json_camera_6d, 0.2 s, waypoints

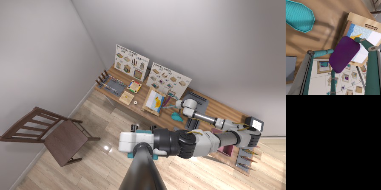R 277 95 1175, -36 6 93, -71 -67 -23, 110, tips 0 -6 200, 78 43 199, -77 43 199. Base. Camera 1234, -1 -36 -93
{"arm": {"position": [0.277, 0.095, 1.175], "rotation": [-0.607, 0.743, -0.280, -0.710, -0.666, -0.228], "gripper": 0.110, "thumb": [0.000, -0.006, 0.200], "index": [0.078, 0.043, 0.199], "middle": [-0.077, 0.043, 0.199]}, "base": [0.000, 0.000, 0.000]}

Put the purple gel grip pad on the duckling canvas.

{"arm": {"position": [0.237, 0.093, 1.171], "rotation": [-0.419, 0.848, -0.326, -0.828, -0.504, -0.246], "gripper": 0.095, "thumb": [0.000, -0.006, 0.200], "index": [0.064, 0.041, 0.202], "middle": [-0.063, 0.041, 0.202]}, "base": [0.000, 0.000, 0.000]}
